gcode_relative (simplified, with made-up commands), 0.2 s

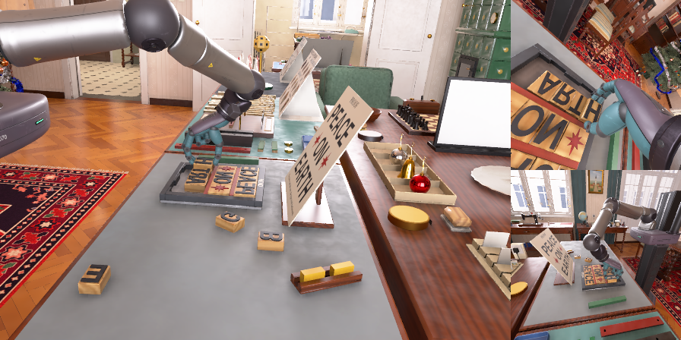R 454 333 49, 0 8 -100, -100 1 0, 47, tips 16 16 124, 24 77 125, 6 77 125, -11 43 56, -22 42 51. Base. Camera 624 -710 434, -3 93 -36, 100 5 5

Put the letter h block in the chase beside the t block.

G91 G1 X-1.0 Y0.1 Z-4.1 A-1.6 B-1.2 C0.0 S31.9
